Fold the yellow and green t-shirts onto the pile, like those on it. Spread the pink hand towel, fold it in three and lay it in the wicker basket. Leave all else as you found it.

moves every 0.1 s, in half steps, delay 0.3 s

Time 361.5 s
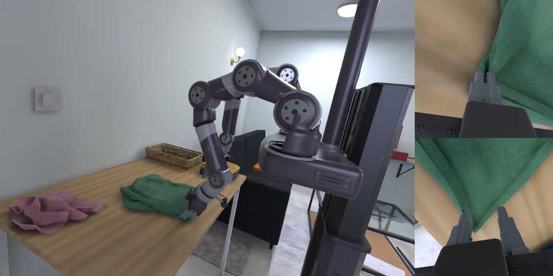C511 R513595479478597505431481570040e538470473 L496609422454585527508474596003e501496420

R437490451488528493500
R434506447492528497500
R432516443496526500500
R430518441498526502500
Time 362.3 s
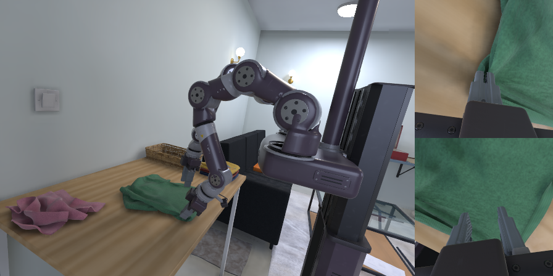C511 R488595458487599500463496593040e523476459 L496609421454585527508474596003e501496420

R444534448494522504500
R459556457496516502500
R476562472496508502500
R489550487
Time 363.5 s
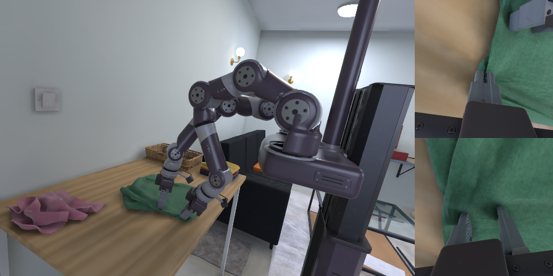C511 R471612441487599497487501599040e522501451 L496609421454585527508474596003e501496419

L531494486489500483509
L529494484489500483500
L529494484489500483500
L527494486491500483500
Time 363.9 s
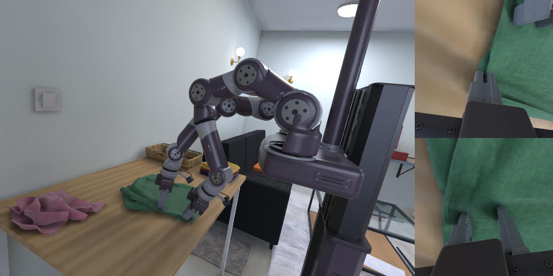C511 R471612441487599497487502599040e522501451 L499609420459588524506476597004e501494420

L519494493495500490500
hold
hold
hold
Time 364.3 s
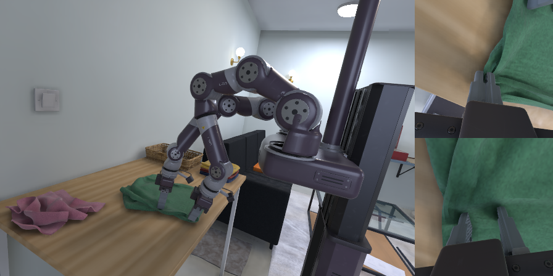C511 R471612441487599497487502599040e522501451 L505608417470594518504482598004e502488420

hold
hold
L502498498
hold
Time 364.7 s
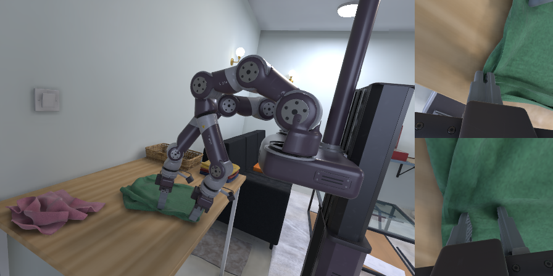C511 R471612441487599497487502599040e522501451 L505607417470594518504482598004e502488420

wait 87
L510496497496502496500
L519494491495502492500
L523494490495500492500
L523496490495498492500
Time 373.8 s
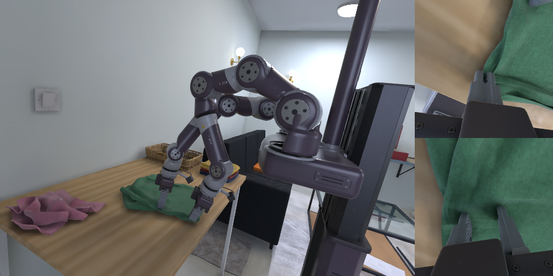C511 R471612441487599497487502599040e522501451 L506607417471594517504483598004e502488420

L517498493496500494500
hold
hold
hold
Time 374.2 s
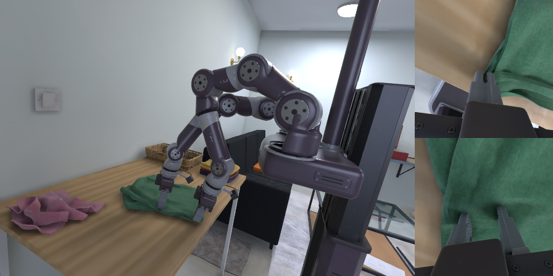C511 R471612441487599497487502599040e522501451 L509606415476596514503486599004e502486421

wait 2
R504468504 L496498504500500500504
R511432509502502502500 L490498505
R532428526502508500500 L492498505
R559450546500514494500
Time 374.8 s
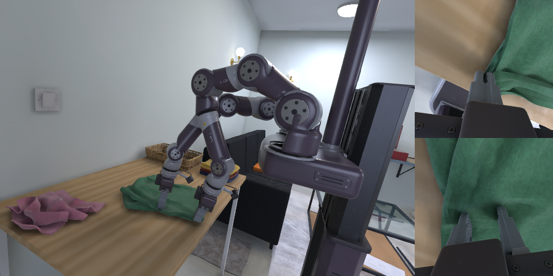C511 R471612441487599497487502599040e521499451 L509607415477596515504486599004e502486421

R572464559501518492500
R574466561501518492500
R572466561500518494500
R572466559500520494500 L500498500
